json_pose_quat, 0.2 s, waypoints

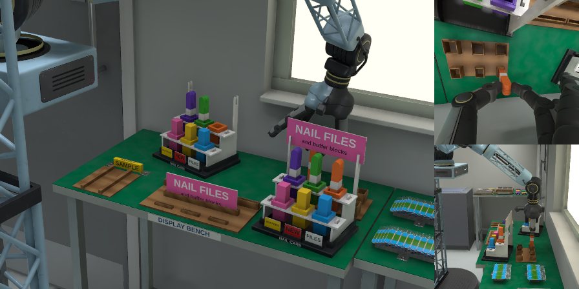R 715 -354 911, -2 20 -98, -8 98 20, 13, tips 0 -20 176, 30 110 169, 0 17 178, -30 111 168. Camera -756 -957 1605, 78 48 -41, 53 -85 2
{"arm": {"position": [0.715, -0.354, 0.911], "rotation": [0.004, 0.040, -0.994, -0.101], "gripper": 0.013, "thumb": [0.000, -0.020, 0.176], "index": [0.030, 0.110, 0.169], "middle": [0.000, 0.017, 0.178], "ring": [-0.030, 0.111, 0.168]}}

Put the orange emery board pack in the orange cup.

{"arm": {"position": [0.715, -0.353, 0.938], "rotation": [0.004, 0.040, -0.994, -0.102], "gripper": 0.000, "thumb": [0.000, -0.012, 0.173], "index": [0.030, 0.102, 0.174], "middle": [0.000, 0.006, 0.174], "ring": [-0.030, 0.104, 0.173]}}
